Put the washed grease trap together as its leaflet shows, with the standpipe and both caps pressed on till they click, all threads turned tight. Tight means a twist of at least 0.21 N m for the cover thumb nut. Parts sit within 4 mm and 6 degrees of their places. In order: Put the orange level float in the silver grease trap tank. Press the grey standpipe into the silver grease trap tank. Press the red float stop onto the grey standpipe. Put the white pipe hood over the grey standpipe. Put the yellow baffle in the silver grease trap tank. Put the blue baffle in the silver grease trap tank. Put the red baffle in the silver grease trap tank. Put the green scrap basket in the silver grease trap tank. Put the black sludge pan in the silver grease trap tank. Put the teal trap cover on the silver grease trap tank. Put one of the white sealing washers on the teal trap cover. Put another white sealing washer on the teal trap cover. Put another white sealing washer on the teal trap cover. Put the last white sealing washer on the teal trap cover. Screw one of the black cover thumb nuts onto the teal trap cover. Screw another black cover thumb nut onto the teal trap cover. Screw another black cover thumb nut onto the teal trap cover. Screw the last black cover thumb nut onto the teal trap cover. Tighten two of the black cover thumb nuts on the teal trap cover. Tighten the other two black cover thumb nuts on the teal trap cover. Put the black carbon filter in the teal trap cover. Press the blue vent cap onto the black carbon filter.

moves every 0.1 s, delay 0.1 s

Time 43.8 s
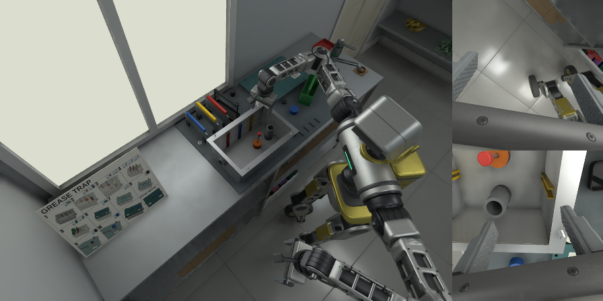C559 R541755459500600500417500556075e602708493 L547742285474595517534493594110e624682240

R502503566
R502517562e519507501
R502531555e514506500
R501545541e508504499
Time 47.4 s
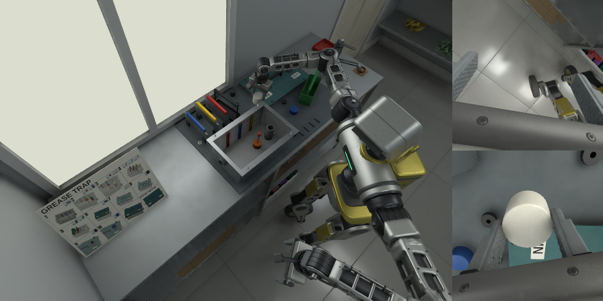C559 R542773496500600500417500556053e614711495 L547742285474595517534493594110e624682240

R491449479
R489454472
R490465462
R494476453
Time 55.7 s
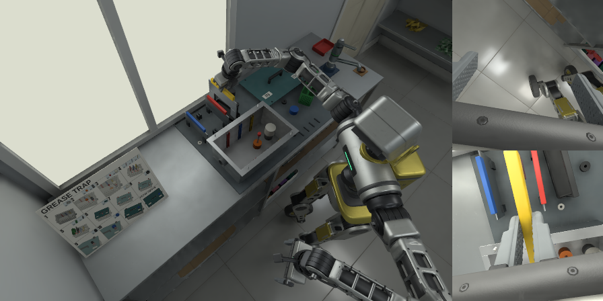C559 R498723459479595523575500566012e571695476 L547742285474595517534493594110e624682240

R557505480e526507519
R557507479e524507516
R557507479e522506513
R556508479e520505511
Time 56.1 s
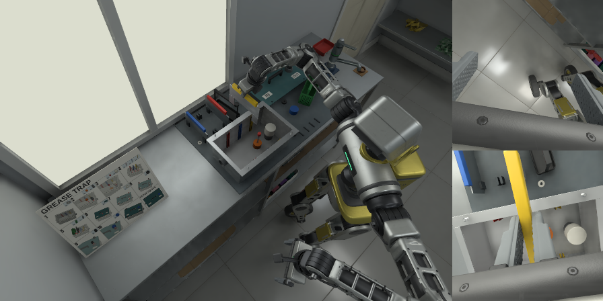C559 R522724450479595523575500566012e582697484 L547742285474595517534493594110e624682240

R554512481
R547516483
R529512489500501499500
R511505495
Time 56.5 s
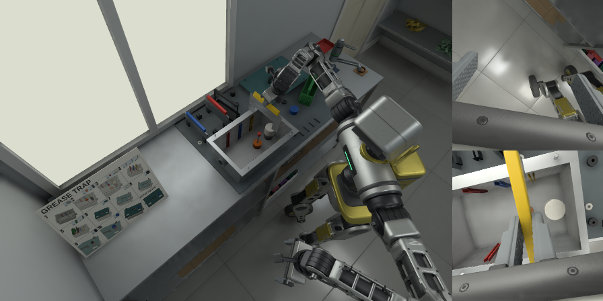C559 R545728442479595523575500566012e590699489 L547742285474595517534493594110e624682240

hold
hold
hold
R499506501497500498500
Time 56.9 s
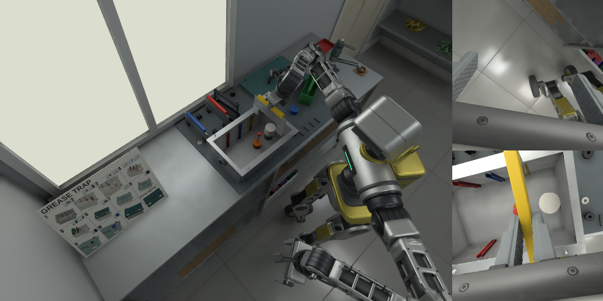C559 R547730441480595524575500566012e591700489 L547742285474595517534493594110e624682240

R498512503495499496500
R499513503
R499510502499500499500
R498506501
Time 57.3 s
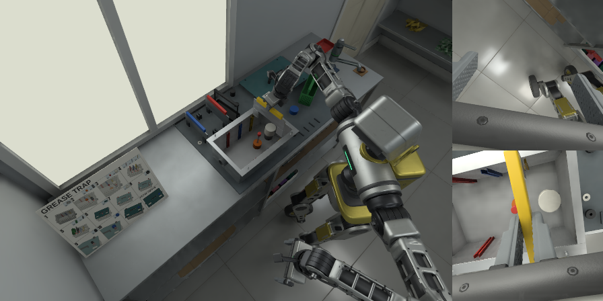C559 R547734442483597519575500566012e593702490 L547742285474595517534493594110e624682240

R498503502
R499505501
R501508499
R503509496503500502500
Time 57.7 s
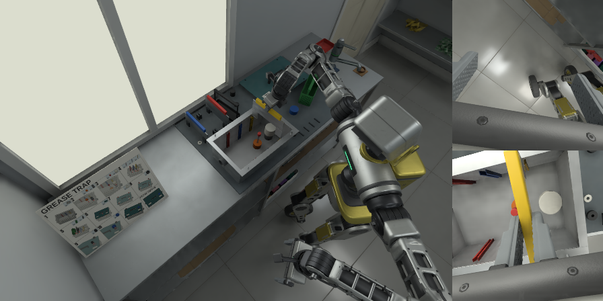C559 R546737443484597519575500566012e594703490 L547742285474595517534493594110e624682240

R505507495504500504500
R503504496503500503500
hold
R500499500
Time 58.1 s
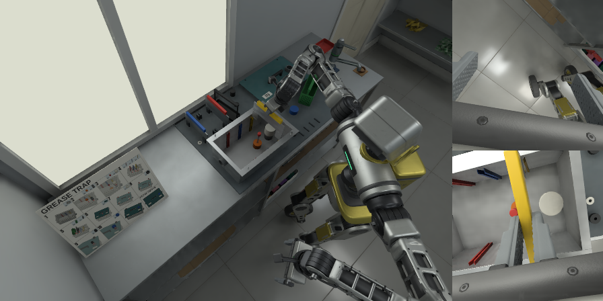C559 R548740441480595523575500566012e593703490 L547742285474595517534493594110e624682240

hold
hold
hold
R500517500
R500535500
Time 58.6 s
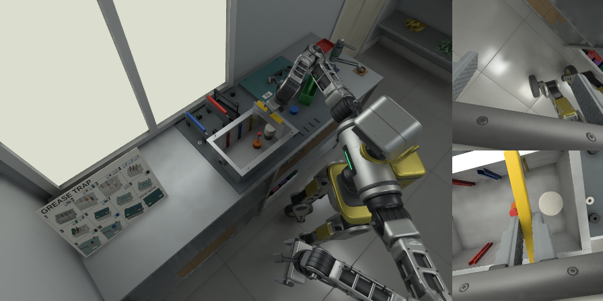C559 R548739441480595523575500566012e593703490 L547742285474595517534493594110e624682240

R501542500
R501541500
R500540499
R500539499
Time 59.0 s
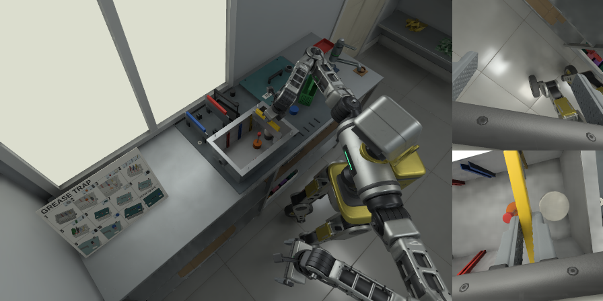C559 R548756441480595523575500566013e595707491 L547742285474595517534493594110e624682240

R500532500
R501522500
R501511500
hold
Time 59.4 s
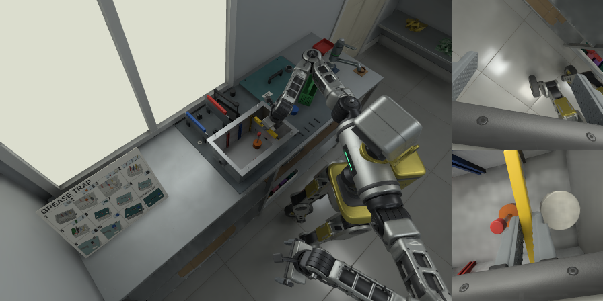C559 R548770441480595523575500566012e594710491 L547742285474595517534493594110e624682240

R500501500
hold
R500501500500500500514
hold
hold
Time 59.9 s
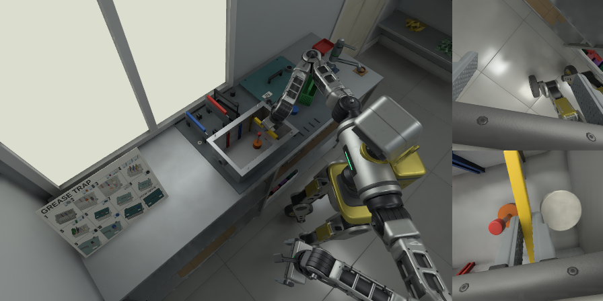C559 R548771441480595523575500566021e594710491 L547742285474595517534493594110e624682240

hold
R499496500
R493477504
R484462509
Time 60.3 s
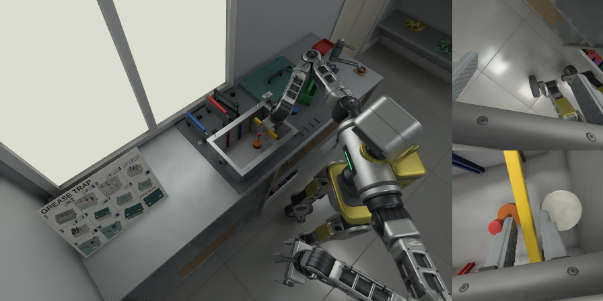C559 R548771441480595523575500566026e594710491 L547742285474595517534493594110e624682240

R470474516e498492498
R459495521e492495497
R470504516
hold
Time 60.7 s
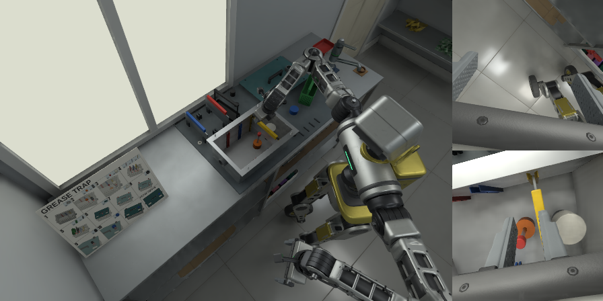C559 R536761447480595523575500566026e593707490 L547742285474595517534493594110e624682240

R500500501
hold
B500500501
B500500511
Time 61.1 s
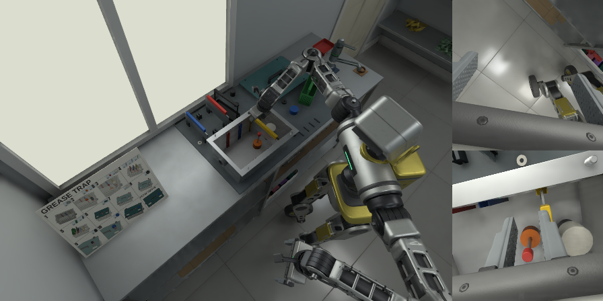C559 R533761449480595523575500566026e592707490 L547742285474595517534493594110e624682240

B500500528
R500500498 B500500542
R499500498 L501500499 B500500545
B500500536
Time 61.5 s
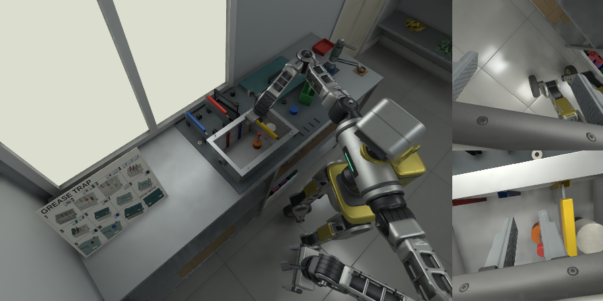C559 R527761441478595521570500571026e583707487 L553742279473595515527493596110e633682240

L500500500 B500500518
R501500502 L499500501
hold
hold
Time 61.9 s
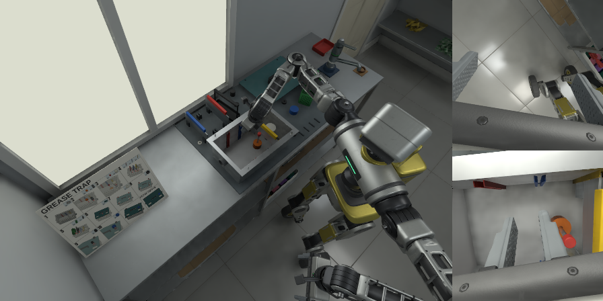C559 R522761434477595520565500576026e575707483 L559742273472595513521493598110e642682240

hold
R482491504501501501515
R462484510501503502500
R447487514502504502500
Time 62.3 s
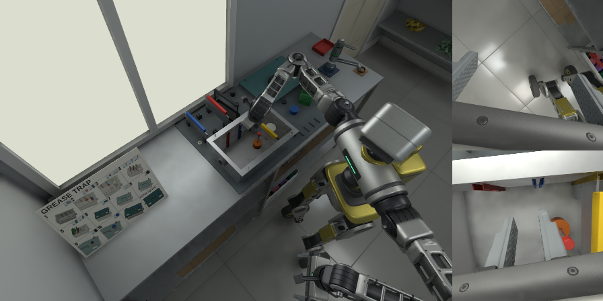C559 R520760435476595521566500575026e574707482 L559742273472595513521493598110e641682240

R439495516503505502500
R436499517503505503500
R435500517502504503500e470495474
R439504516502504503500
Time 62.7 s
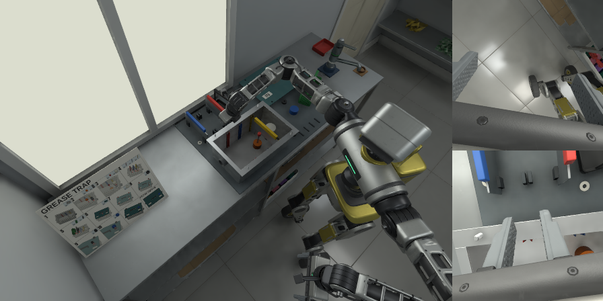C559 R495757442475594525571500570041e563706475 L559742273472595513521493598110e641682240

R445510514503504503500
R458524511503503503500
R470533508502502502500
R485525504
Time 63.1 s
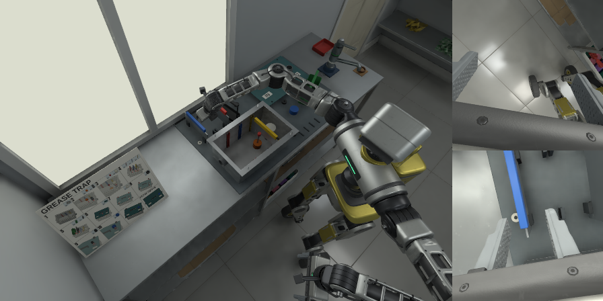C559 R472762447474592530575500566041e551707462 L559742273472595513521493598110e641682240

R495510501500500501500
hold
hold
R500501500
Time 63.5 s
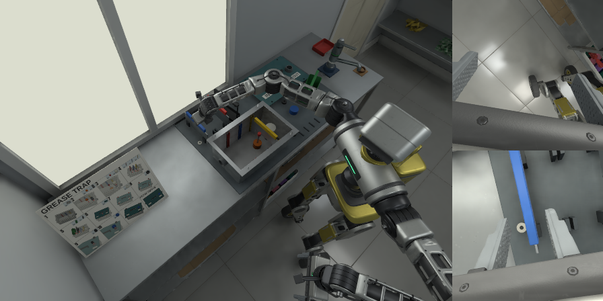C559 R468768448474591530576500566041e549710459 L559742273472595513521493598110e641682240

hold
R498502502
R490510510
R483519517500499500500
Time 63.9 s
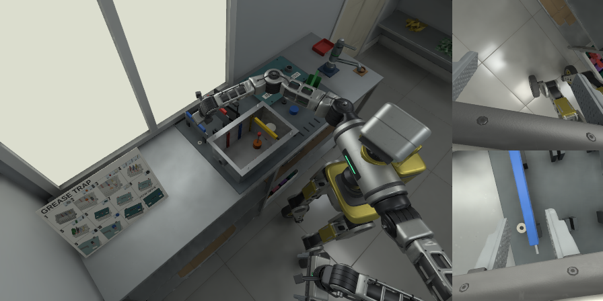C559 R468768449473591531575500566041e549710459 L559742273472595513521493598110e641682240

R484524517
R488523513
R494515507
R498506502
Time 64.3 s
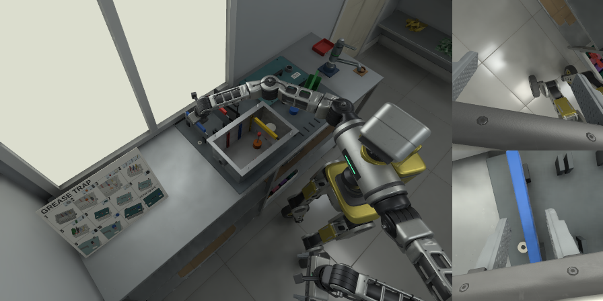C559 R461777456474592530575500566041e546715453 L559742273472595513521493598110e641682240

hold
hold
R500500500500500500465
hold
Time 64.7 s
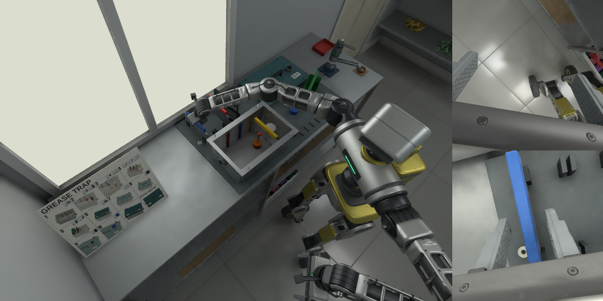C559 R461779456473591530575500566041e545716452 L559742273472595513521493598110e641682240

hold
hold
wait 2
R500475499
R500450499e502475507
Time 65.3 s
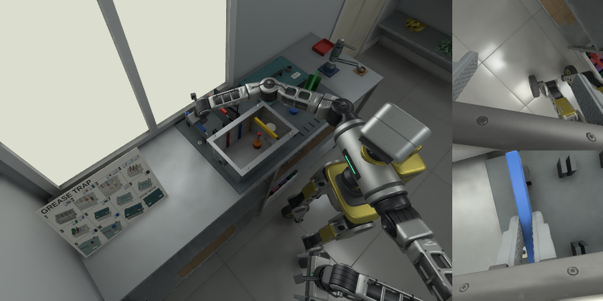C559 R461779456473591530575500566012e545716452 L559742273472595513521493598110e641682240

R502437499
R506439498
R511442496
R518444493
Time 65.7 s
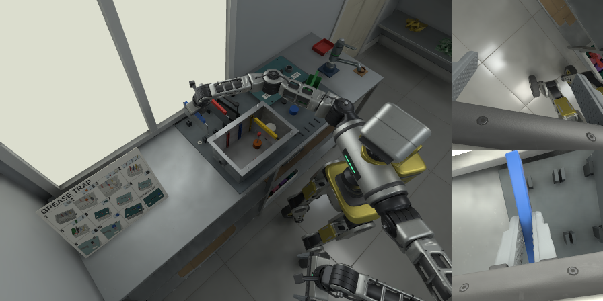C559 R462756455473592530575500566012e547705456 L559742273472595513521493598110e641682240

R527449489e515479517
R536457486e519481521
R544469483e522490524
R550480481e522497524
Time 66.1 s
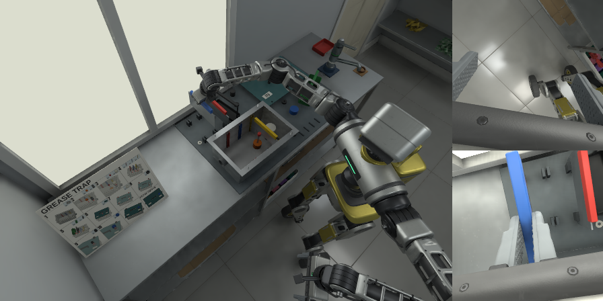C559 R473734451473591530575500566012e553696463 L559742273472595513521493598110e641682240

R554491480
R556498479
R556504478
R556507478
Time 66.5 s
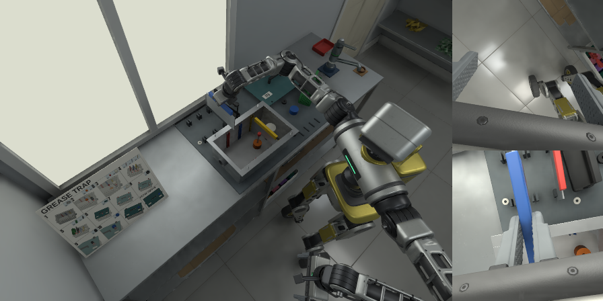C559 R496728443472591530575500566012e562697473 L559742273472595513521493598110e641682240

R556508478
R555509478
R553513479500501499500e508501506
R547517482e506499504
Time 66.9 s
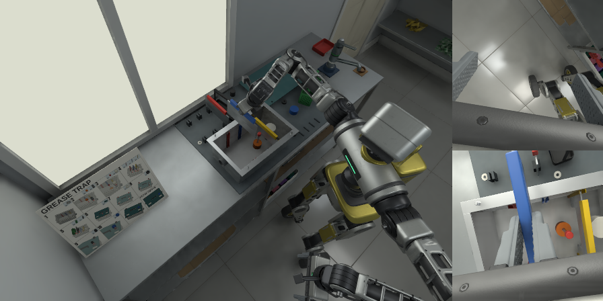C559 R519731434472591530575501566012e568699478 L559742273472595513521493598110e641682240

R529512489e503501503
R511505495
R502502498
hold
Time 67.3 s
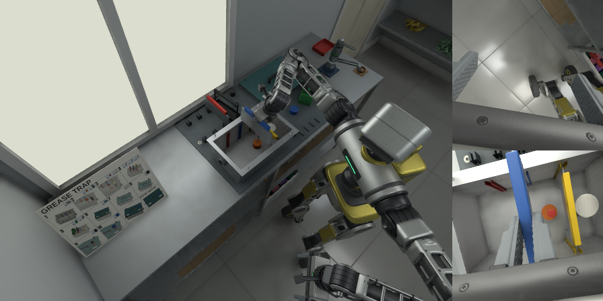C559 R532735429473591531575500566012e570699479 L559742273472595513521493598110e641682240

hold
hold
R499505500498500498500
R498511501495500497500
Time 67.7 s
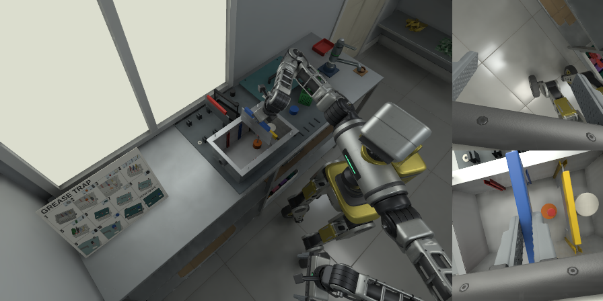C559 R532736428474592530575500566012e570699479 L559742273472595513521493598110e641682240

R498512502496500497500
R499510501
R499506501
R498504502
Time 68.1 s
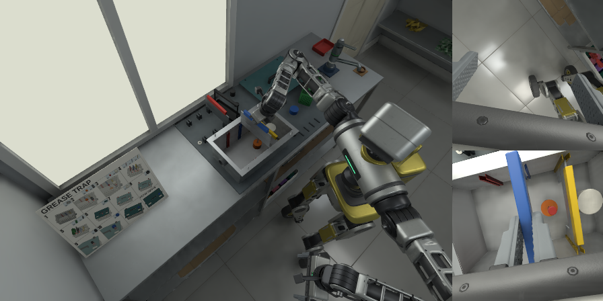C559 R532741429477594526575500566012e571701480 L559742273472595513521493598110e641682240

R499505502
R501508500
R503509497502500502500
R504507495504500504500
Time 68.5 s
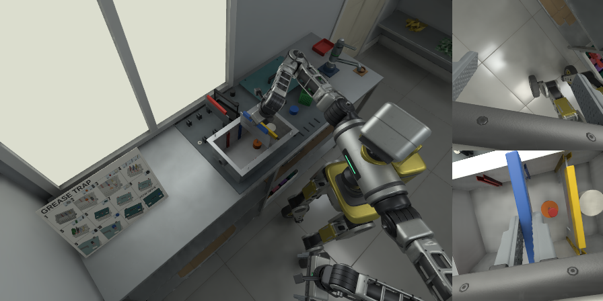C559 R532744430477593527575500566012e572702481 L559742273472595513521493598110e641682240

R503503496503500503500
R501501499
R500500500
hold
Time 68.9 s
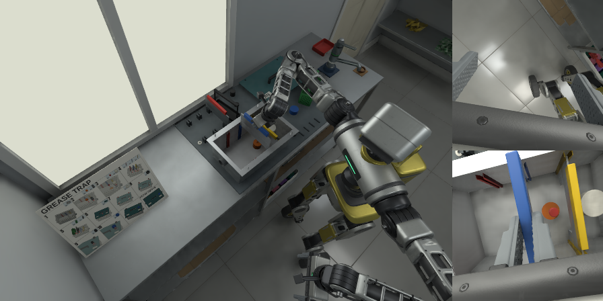C559 R532745428473592530575500566012e570702480 L559742273472595513521493598110e641682240

R500502500
R500517500
R500533500
R500540500
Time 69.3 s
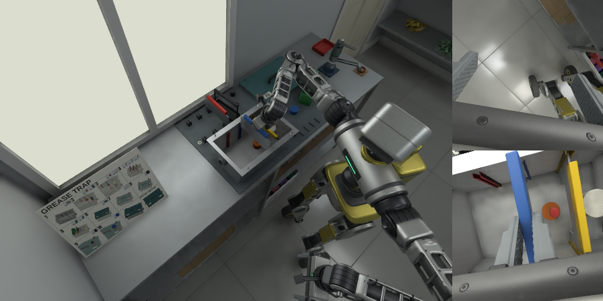C559 R532751428474592530575500566012e570703480 L559742273472595513521493598110e641682240

R501541500
R501541500
R500539499e494508497
R500531499e495504497
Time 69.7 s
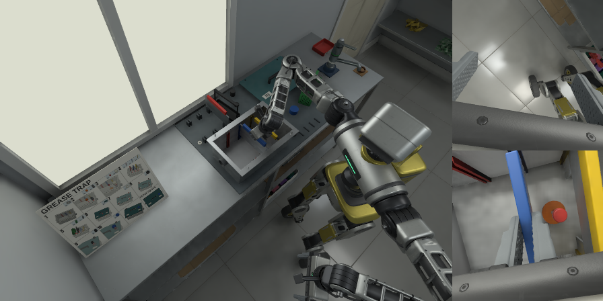C559 R532769428474592530575500566012e570708480 L559742273472595513521493598110e641682240

R500522500
R501511500
R500503500
hold
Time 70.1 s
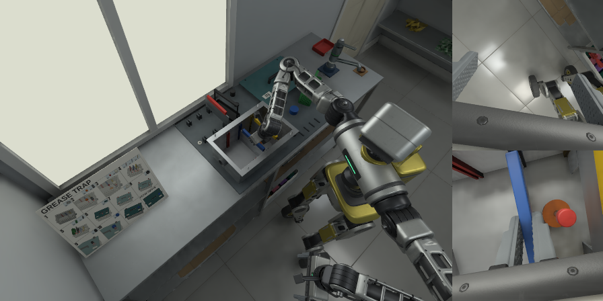C559 R532777428473592530575500566012e568710479 L559742273472595513521493598110e641682240

R500500500
R500500500500500500510
hold
hold
hold
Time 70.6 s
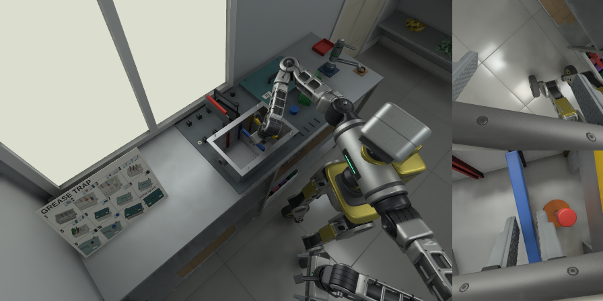C559 R532777428473591530575500566022e568710479 L559742273472595513521493598110e641682240

R500497500
R498477502
R494457506499500499519
R485451517497500497500
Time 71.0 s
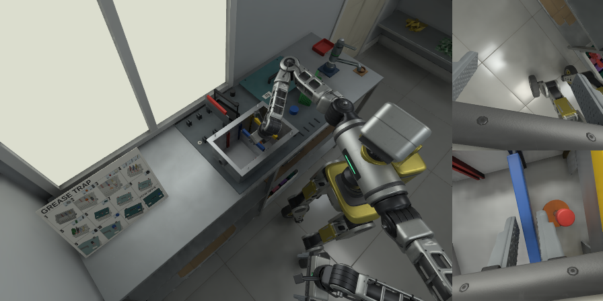C559 R532773429473592530575500566022e569709479 L559742273472595513521493598110e641682240

R475456529496499496500
R466470539494499495500
R460484544493500494500
R457495547493500493500
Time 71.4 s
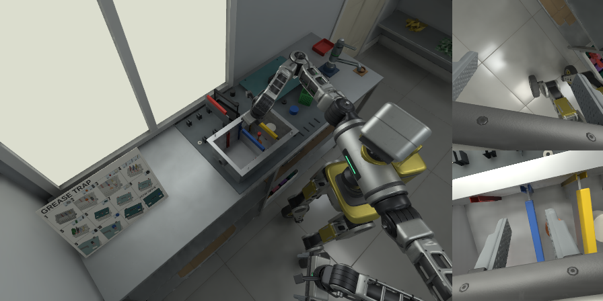C559 R522755440478595524575500566041e578706484 L559742273472595513521493598110e641682240

R458502547493499493500
R461504543494499494500
R465504538495500496500e485496491
R471503531496500496500e484495490
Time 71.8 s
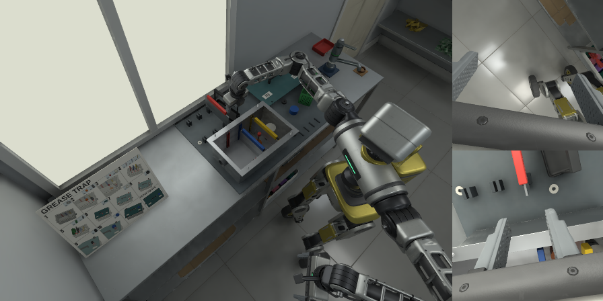C559 R504754460488598513575500566041e576706483 L559742273472595513521493598110e641682240

R477502525497499497500e484497490
R487503514e489498493
R495502505500500500500
hold
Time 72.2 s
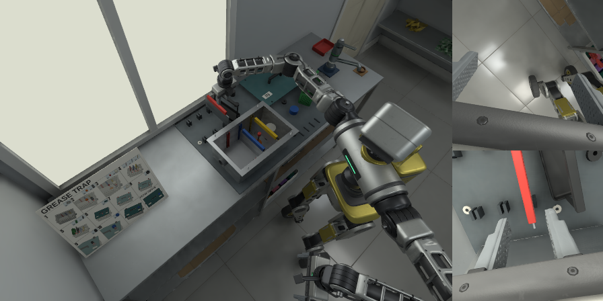C559 R495755470493600507574500567041e569705479 L559742273472595513521493598110e641682240

hold
hold
hold
R493512508
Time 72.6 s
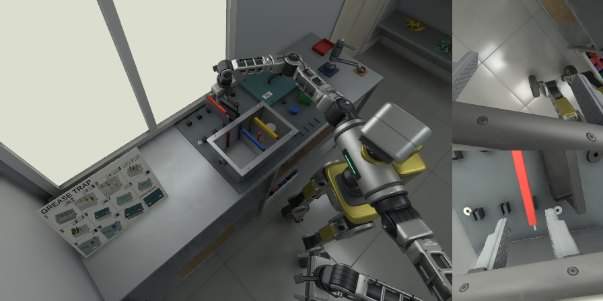C559 R494755470493599508575500567041e569705479 L559742273472595513521493598110e641682240

R487523515
R484529518
R485528516
R491526511
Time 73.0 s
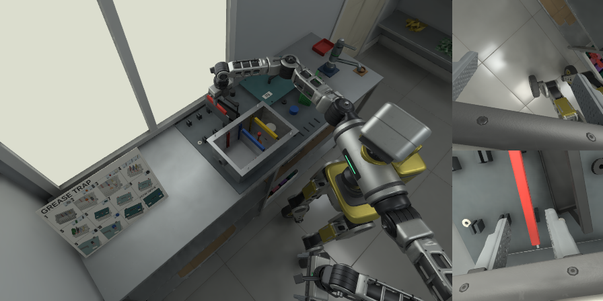C559 R490763476493599508575500567041e566707477 L559742273472595513521493598110e641682240

R495523506
R498515502
R499506500500501500500
R500501500
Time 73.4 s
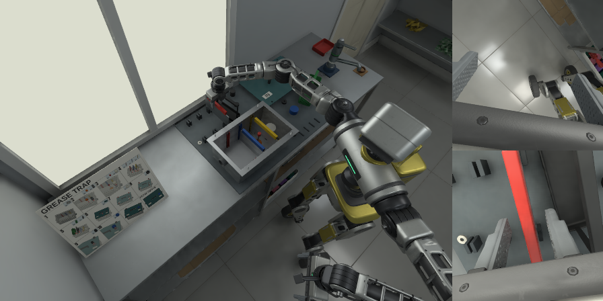C559 R487773479493599508575500567041e563710474 L559742273472595513521493598110e641682240

hold
R500500500500500500465
hold
hold
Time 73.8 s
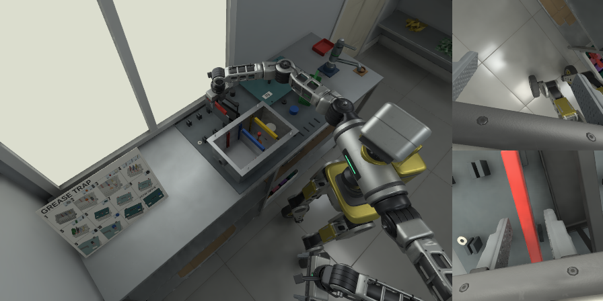C559 R487773479493599508575500566023e563710474 L559742273472595513521493598110e641682240

hold
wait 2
R500474500
R501448499
R502433497e501477500
